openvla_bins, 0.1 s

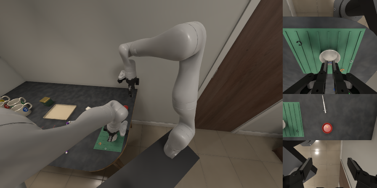R -70 -18 725, 0 71 70, 11 -70 71, 85. L -201 280 645, -29 66 70, -11 70 -71, 11. Camera 709, 0 -71 -70

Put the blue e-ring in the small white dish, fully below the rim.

128 128 128 128 128 128 254 128 129 129 128 128 128 30
